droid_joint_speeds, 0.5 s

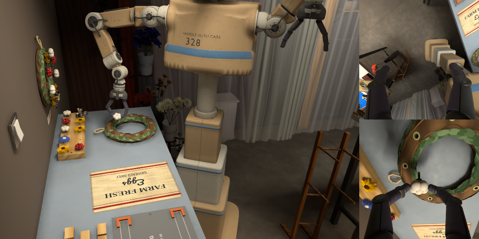R joints 8 87 -87 120 -4 -38 -12, 104 -461 949, 14 -7 -99, -23 97 -10, 36, tips 0 -27 145, 0 26 146. L joints -2 146 25 110 -79 58 -139, 273 384 1442, 0 0 -100, 0 -100 0, 126, tips 0 75 146, 0 -74 147. Torso joints 748. Base. Camera 1487 226 1719, -86 -21 -46, -25 97 3

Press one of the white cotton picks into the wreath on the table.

[-0.20, 0.06, -0.16, -0.07, 0.65, 0.18, 0.29, 0.83, 0.000, 0.000, 0.000, 0.000, 0.000, 0.000, 0.00, 0.00, 0.00, 0.00, 0.00, 0.00, 0.00, 0.00, 0.000, 0.000, 0.000, 0.000, 0.000, 0.000, 0.000, 0.000, 0.000, 0.000]
